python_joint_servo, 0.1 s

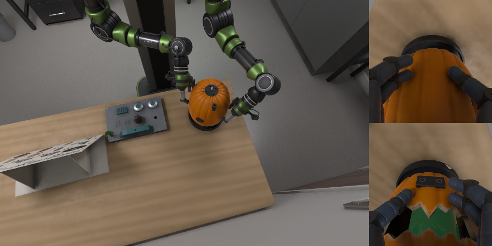R joints -54 -3 103 -42 -81 -88, 398 87 121, 20 22 -95, -85 52 -6, 48, tips 0 -33 145, 12 32 146, -12 32 147. L joints 15 13 84 46 -91 122, 532 238 124, -20 -23 -95, 62 -78 6, 48, tips 0 33 146, 12 -32 147, -12 -32 147. Torso joints 746. Base. Camera 840 -45 959, -35 9 -93, 23 97 1
right.servo_j([-0.949, -0.051, 1.789, -0.741, -1.417, -1.544])
right.gripper.move(0.048)
right.move_thumb(0.000, -0.033, 0.145)
right.move_index(0.012, 0.032, 0.146)
right.move_middle(-0.012, 0.032, 0.147)
left.servo_j([0.265, 0.228, 1.462, 0.802, -1.589, 2.137])
left.gripper.move(0.048)
left.move_thumb(0.000, 0.033, 0.146)
left.move_index(0.012, -0.032, 0.147)
left.move_middle(-0.012, -0.032, 0.147)
torso.move(0.746)
base.move(0.000, 0.000, 0.000)

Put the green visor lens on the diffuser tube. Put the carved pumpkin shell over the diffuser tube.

right.servo_j([-0.947, -0.045, 1.770, -0.743, -1.398, -1.531])
right.gripper.move(0.047)
right.move_thumb(0.000, -0.033, 0.146)
right.move_index(0.012, 0.033, 0.146)
right.move_middle(-0.012, 0.029, 0.146)
left.servo_j([0.264, 0.228, 1.442, 0.804, -1.579, 2.127])
left.gripper.move(0.045)
left.move_thumb(0.000, 0.033, 0.145)
left.move_middle(-0.012, -0.026, 0.146)
